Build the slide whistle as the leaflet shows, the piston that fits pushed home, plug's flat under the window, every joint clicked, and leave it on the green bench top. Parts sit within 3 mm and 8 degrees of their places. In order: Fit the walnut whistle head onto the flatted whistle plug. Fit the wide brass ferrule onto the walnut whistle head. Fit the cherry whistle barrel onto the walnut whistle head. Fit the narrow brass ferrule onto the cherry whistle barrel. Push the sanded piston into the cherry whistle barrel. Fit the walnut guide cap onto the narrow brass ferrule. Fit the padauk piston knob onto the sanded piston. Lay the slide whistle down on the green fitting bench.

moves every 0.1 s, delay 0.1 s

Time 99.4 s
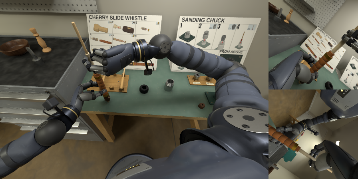C552 R465552321407501536464506407007t515535624i524557625m507557625r490543556l478542551e592573325 L465589323581525552554501416020t515471624i523436625m506435625r490457556l478458551e376591229

R500515500e504506496
R500515501e503506496 Lt500491497i500503499
R500515501e503506496
R500514501
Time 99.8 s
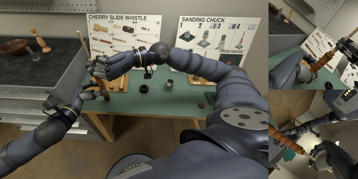C552 R465557321407500536464506407007t515535624i524557625m507557625r490543556l478542551e594576323 L465589323581525552554501416020t515471624i523436625m506435625r490457556l478458551e376591229

R500509501
R500503500
hold
hold
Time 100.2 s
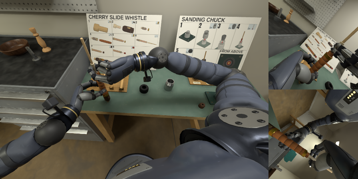C552 R465561322407500536464506407007t515535624i524557625m507557625r490543556l478542551e594578322 L465589323581525552554501416020t514470624i524435625m506435625r490457556l478458551e376591229

hold
Rt500504499i500498500m500498500
Rt499500500i500499500m500499500
Rt500498500i500501500m500501500
Rt500497500i500503500m500503500
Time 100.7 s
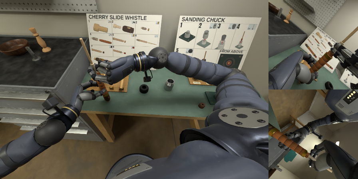C552 R465561321407500536464506407008t515534624i524558625m507558626r490543556l478542551e594578322 L465589323581525552554501416020t514470624i524435625m506435625r490457556l478458551e376591229

Rt500497500i500504500m500504500
Rt500494500i500508500m500508500r500499502l500499501
Rm500507500r500497503l500500503
Rr500499505l500499503
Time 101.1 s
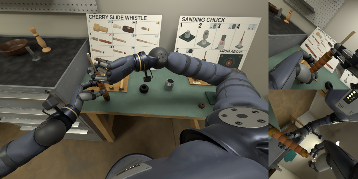C552 R465561322407500536464506407017t515530624i524562625m507562625r490543556l478541551e594578322 L465589323581525552554501416020t514470624i524435625m506435625r490457556l478458551e376591229

Rr500499503l501497504
Rr500501504l501498505
Rr500499505
Rr500499505
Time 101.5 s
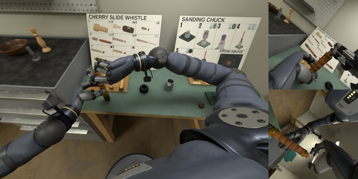C552 R465561322407500536464506407025t515527624i524567625m507567625r490541561l479539556e594578322 L465589323581525552554501416020t514470624i524435625m506435625r490457556l478458551e376591229

Rl500500502
hold
hold
R501488500t500492500i499509500m500509500
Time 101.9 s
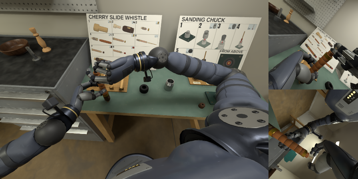C552 R465561322407500536464506407025t515526624i524567625m507567625r490540566l478539560e594578322 L465589323581525552554501416020t514470624i524435625m506435625r490457556l478458551e376591229

R503478500500500499500t500490500i499511500m500510500
R515483499499499495500i500509500
R528495499498497490500
R539505499498496486500e531476481
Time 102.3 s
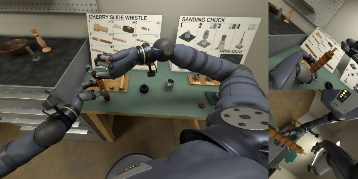C552 R470555321407506535465507407044t515517624i524577625m507577626r490540566l478539560e596573322 L465589323581525552554501416020t514470624i524435625m506435625r490457556l478458551e376591229

R543512499498496483500
R545515498498496482500
R544516499497496482500
R544516499497496482500
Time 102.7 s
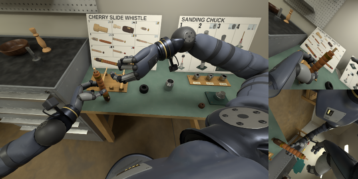C552 R488561320409529530473512405045t515517624i524577625m507577626r490540566l478539560e609563313 L465589323581525552554501416020t514470624i524435625m506435625r490457556l478458551e376591229

R545517499498496482500
R545517499498495482500
R545516499497495482500
R544517499497496482500
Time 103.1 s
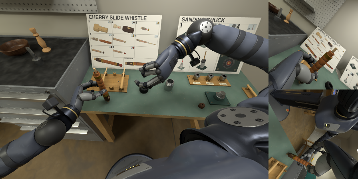C552 R508569319418553523482514403045t515517624i524577625m507577626r490540566l478539560e619550301 L465589323581525552554501416020t514470624i524435625m506435625r490457556l478458551e376591229

R544517499497496482500
R544517499497496481500e506486485
R544518499498496481500e504489487
R544518499498496482500
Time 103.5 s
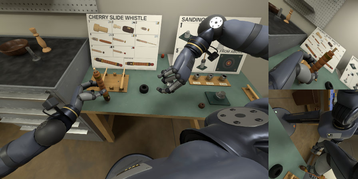C552 R527577318434573516491513401045t515517624i524577625m507577626r490540566l478539560e622541293 L465589323581525552554501416020t514470624i524435625m506435625r490457556l478458551e376591229

R544518499497495482500
R544518499497495481500
R544518499498496481500
R544518499498496481500
